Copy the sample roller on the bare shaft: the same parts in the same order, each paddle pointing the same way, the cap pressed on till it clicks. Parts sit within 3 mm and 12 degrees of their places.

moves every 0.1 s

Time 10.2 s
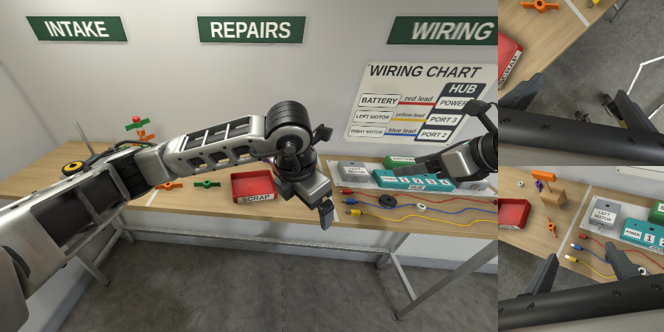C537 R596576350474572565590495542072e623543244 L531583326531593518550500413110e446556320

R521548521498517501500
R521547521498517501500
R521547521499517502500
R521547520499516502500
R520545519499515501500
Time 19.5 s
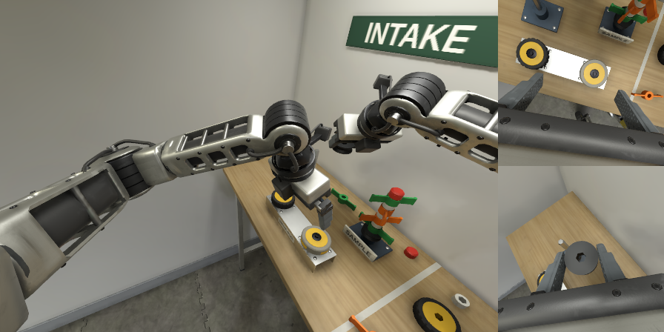C537 R559566362501574567600500499047e605538272 L530583326531593518550500413110e443556320

L460510502
R498500500500501500500 L452512501499499501500
R492501502500505500500 L448514501499498501500
R483502505500509500500 L448514502
R474503507500514500500 L448513502500499501500
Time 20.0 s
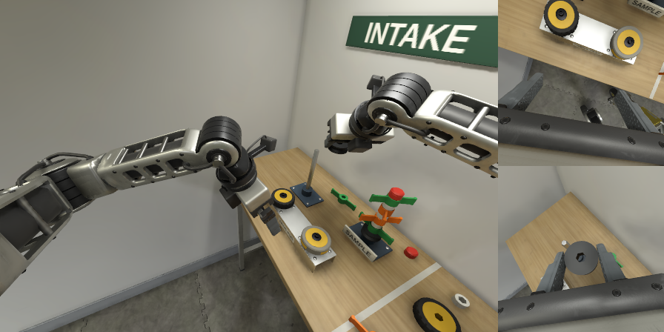C537 R555566363505574567600500492047e601538275 L503590327530593518552500415110e417558313

R470504508500517500500 L448513502500498501500
R467505508500518499500 L449513502
R467506509500518499500 L452512502499499501500
R468506509501518500500 L461510501499499501500
R471507509501517500500 L472507501
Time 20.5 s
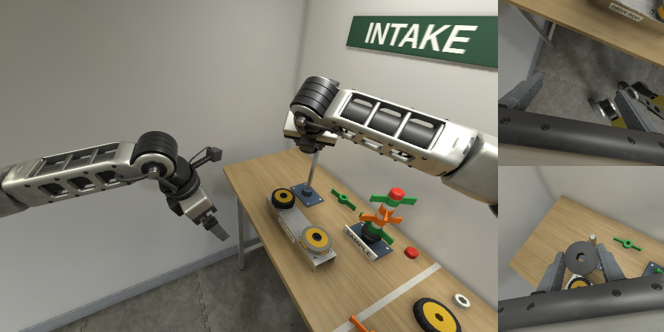C537 R538569368527574561592500460047e578538288 L477596327529594519554500416110e393552296

R477506507500514500500 L485504501500499500500
R483505506500510500500
R492503503
hold
hold
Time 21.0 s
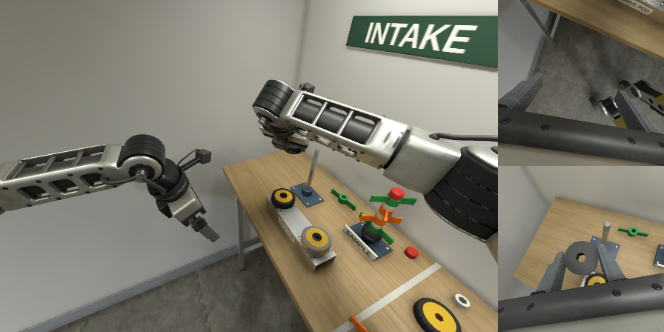C537 R531571370537574556584500446047e564537291 L474597327529594519555500416110e390550293

hold
R511501503500501500500
R525501506
R536501509500502501500
R538502509500502501500
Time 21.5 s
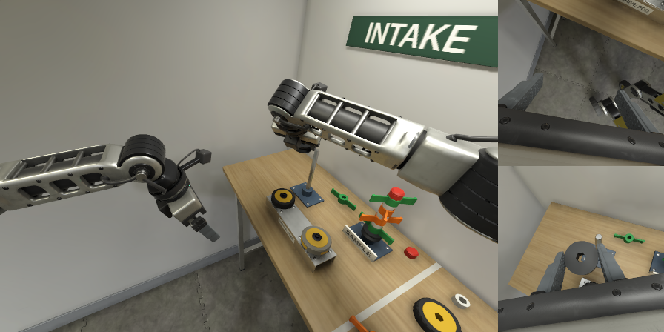C537 R540572373537574556583500445047e570538290 L473597327529594519555500416110e390550293

R530502507500502500500
R519503504
R508504502
R502506501
R501507500
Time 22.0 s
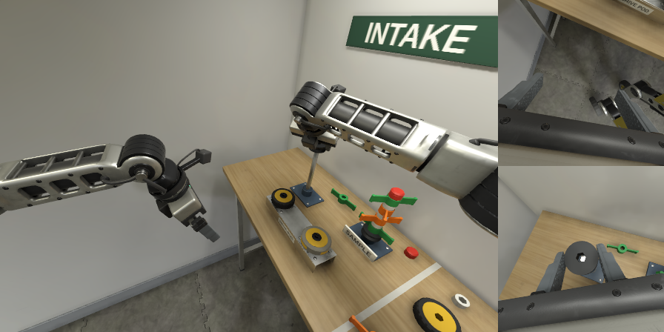C537 R549574375538574555582500443047e574539289 L474597327529594519555500416110e390550293

R500507500
R500510500
R499515500
R499525500
R499533500
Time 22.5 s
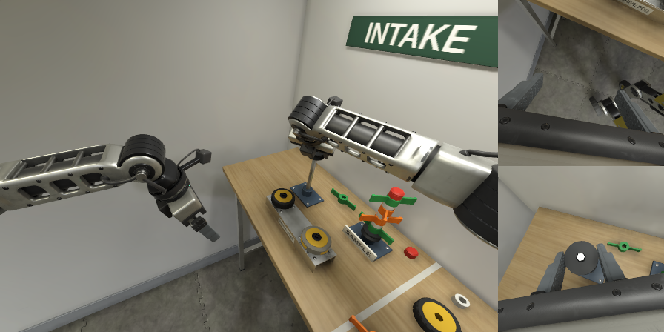C537 R550581375538574555582500443047e574543289 L474597327529594519555500416110e390550293

R500539500
R499539500
R499539500
R499539500
R499535500
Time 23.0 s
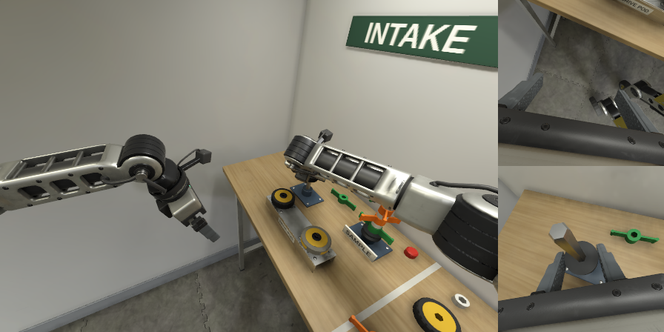C537 R549603375538574555582500443047e571553287 L473597327529594519555500416110e390550293

R499529500e493506500
R499520500e495501501
R500511500
R500506500
hold
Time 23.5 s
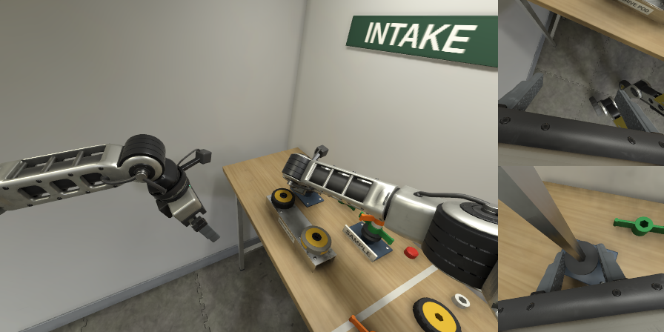C537 R550612375538574555582500443047e569555287 L474597327529594519555500416110e390550293

hold
R499501500499500501525 L500500500
hold
R500500500500500500500
hold
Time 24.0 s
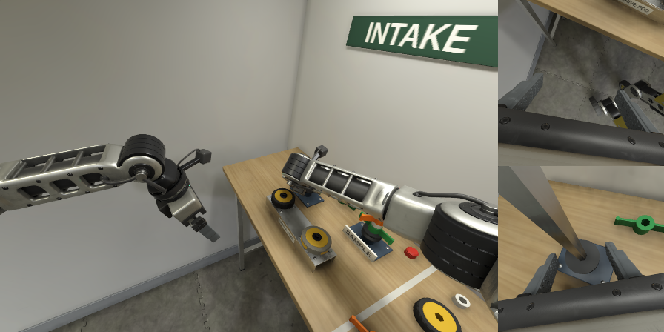C537 R549613375538575555582500443072e569555287 L474597327529594519555500416110e390550293

R501498498
R498491490499501501500
R496482479497501502500
R498477466496501503500
R503476455495501503500
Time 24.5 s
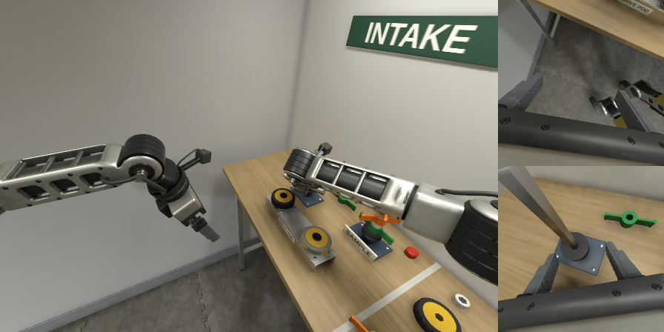C537 R548606366536577552582500442072e577552285 L474597327529594519555500416110e390550293

R507478449495501503500
R509482447495502503474
R510487446494502504500
R512490445494501504500
R516493445494501503500
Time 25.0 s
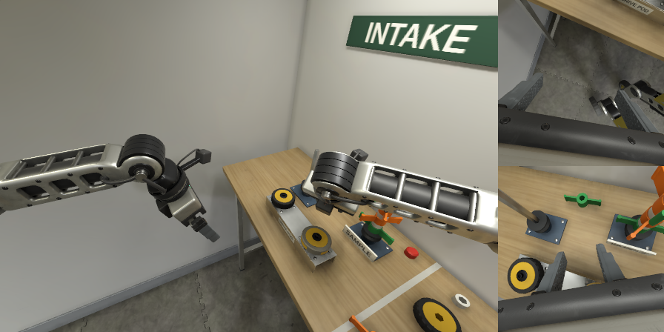C537 R553597337532584545581501441046e598550276 L474597327529594519555500416110e390550293

R520496447494501503500
R526499449494500504500e536495465
R531500452494500504500
R536501456495500504500
R539502459495500503500
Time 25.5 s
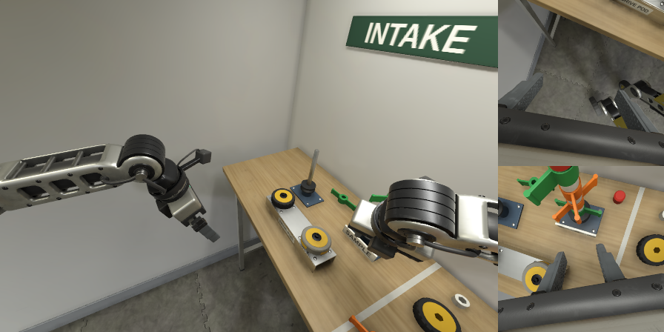C537 R568596311526589537581501441046e617548255 L474597327529594519555500416110e390550293

R542502462495499503500
R543503464495499503500
R544503465495499503500
R542502468495499503500
R534502475
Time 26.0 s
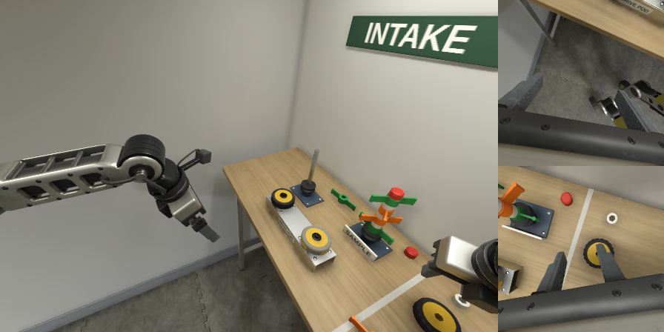C537 R589597293521593530582500442046e628541222 L474597327529594519555500416110e390550293

R524502482498499501500
R512501491
hold
R500500500
hold
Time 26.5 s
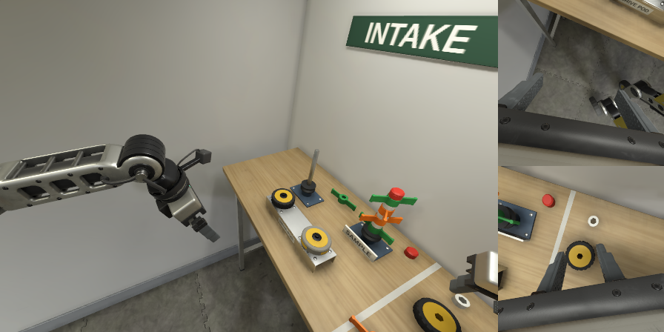C537 R598597287519594528582500443046e629539213 L474597327529594519555500416110e390550293

B499500499
B499500489
B500500471
R501500499 B501500455
L501500500 B500500447
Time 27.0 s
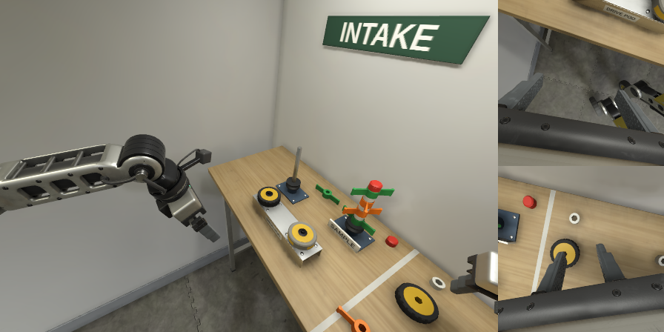C537 R598597287519594528582500443046e629539215 L474597327529594519555500416110e388550291

R500500499500501500500 L501500500 B500500448
B500500459
R500500501 B500500478
L499500500 B498500490
R499500501500499500500 L498500500 B493500485
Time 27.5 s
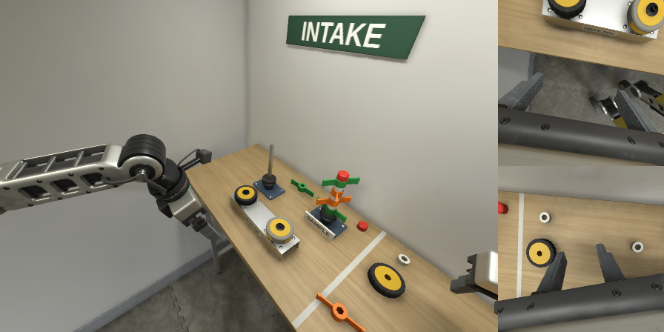C537 R598597287519594528582500443046e629539213 L474597327528594519555500416110e390550293

B486500470
R501500498500500500500 L501499499 B480501455
B475501443
B471502435
L500500500 B469502430
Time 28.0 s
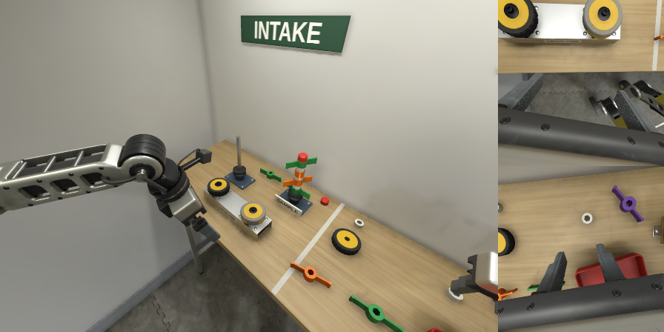C537 R598597287519594527582500443046e629538212 L474597327529594519555500416110e390550293

L500500500500501500500 B469502429
B471502432
R500500500 L500500500500500500500 B474502439
B478501449
B483501462
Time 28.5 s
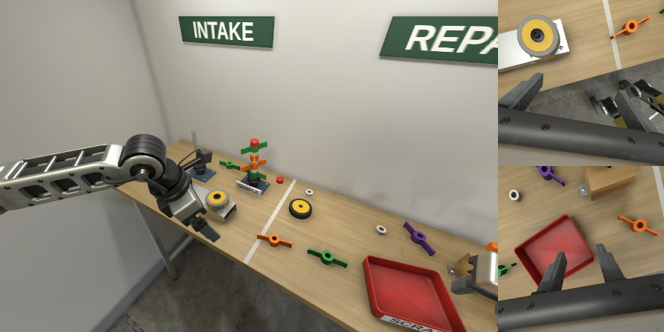C537 R598597287519594528582500443046e629538215 L474597327528594519554500416110e389550293

B490500476
R499500502 L499501501 B496500490
L499501501
hold
hold
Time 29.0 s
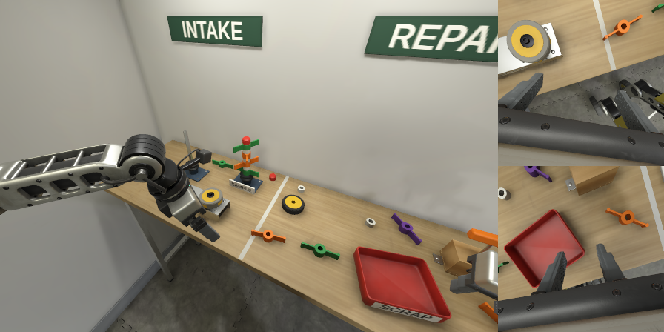C537 R598597287519594528582500443046e629539213 L474597327529594519554500416110e390550293

R500500500
hold
hold
R511504505499500501500 L512502499500497499500
R524508510498501501500 L525504498501494499500
R537512513497502502500 L537507497501492499500
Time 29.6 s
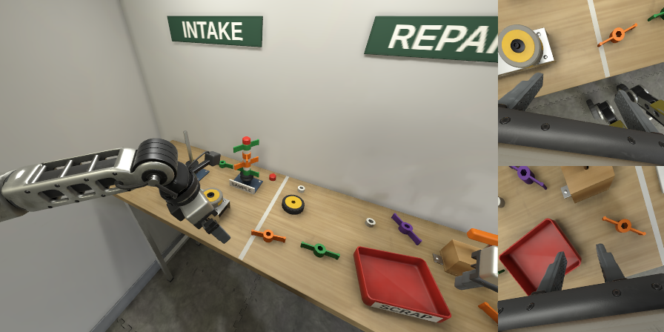C537 R603599289519595526582500442046e629539213 L479598327529594520558500418110e394554297

R545512512497502502500 L543508497502489498500
R551510508498501502500 L547509497502488498500
R553508504498501502500 L548509496502488498500
R554506500498501501500 L549508495502488498500
R553504498498501501500 L548509496502488498500
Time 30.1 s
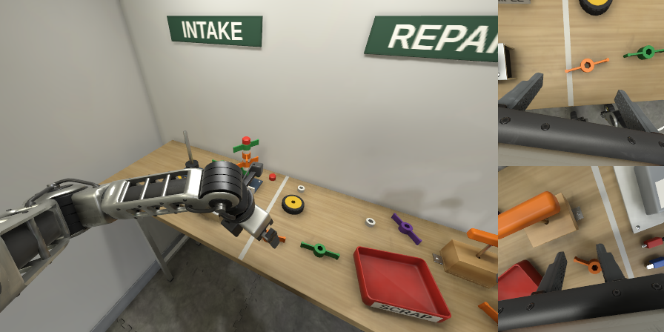C537 R633604293515597520580500440046e629539211 L507603325526592530576500435110e419568309

R553502497 L548509496503489498500
R553500495 L548509496503489498500
R553498494501500499500 L548509496502488498500e553509503
R553497492502500498500 L547510495502488498500e551499504
R553496490503500498500 L545510495503489498500e549491505
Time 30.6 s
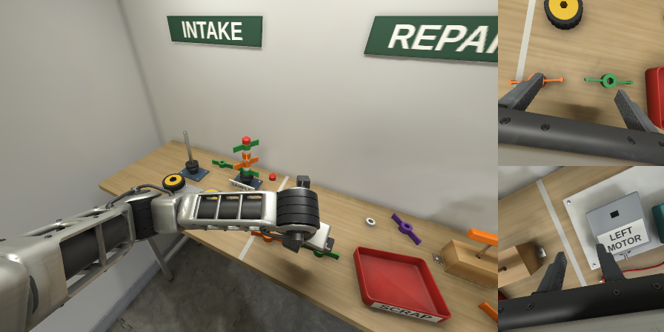C537 R662604290516596521580500440046e629539211 L533609323521590539588500453110e448574312

R550496488503501498500 L542510496503490498500e546484505
R538497489502501498500 L533508498502492499500e536485503
R525498492501500498500 L522506499501494499500e525492499
R512499495 L510504499
L503501500
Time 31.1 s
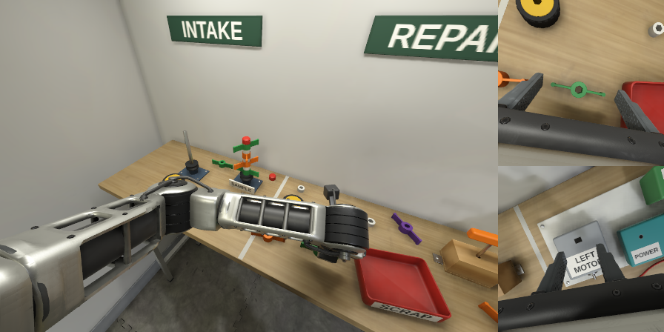C537 R677603286518595524580500440046e629539213 L545612322517588544593500464110e465568313

L500500500500500500500
hold
R502500499 L500502500
R512499493501501499500 L500509500
R523499486502501498500 L499515500
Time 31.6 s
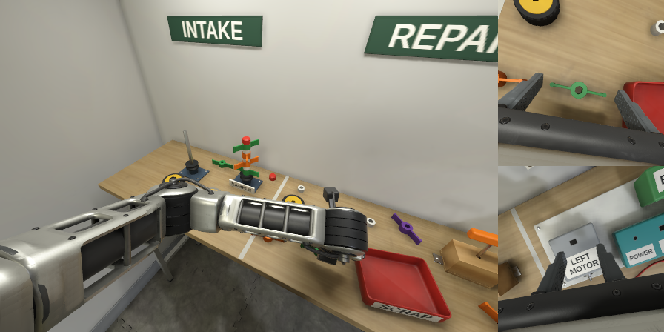C537 R681602284519595525579500439046e629539212 L546615322517588544593500464110e466569312

R534499477502501498500 L499517500
R540498470503501498500 L500516500
R540499464503501498500 L500511500
R536500460502501498500 L500505500500500500460
R530503456502501498500 L500502500500500500460
